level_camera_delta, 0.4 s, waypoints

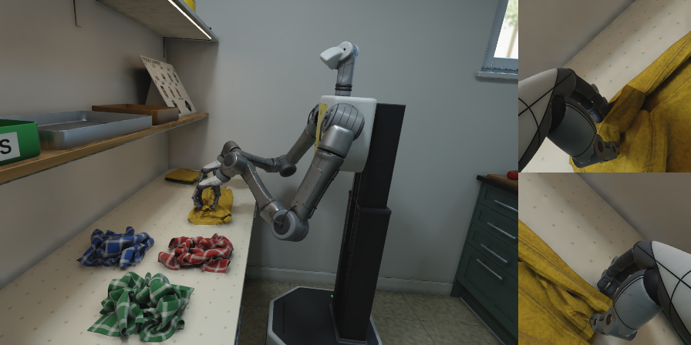R -234 487 1443, -4 100 0, -99 -4 -17, 37, tips 14 24 134, 24 77 135, 7 77 136, -12 77 131. L -189 468 1143, -4 100 0, 98 4 -18, 37, tips 14 -24 134, 25 -77 135, 6 -77 135, -12 -77 131. Base. Camera 1313, 2 26 97, 100 -7 0

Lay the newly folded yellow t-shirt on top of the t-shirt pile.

R500489500500500500499t500500500i500500500m500500500r500500500 L500490500500500500499t500499500i500500500m500500499r500500500 B500500500
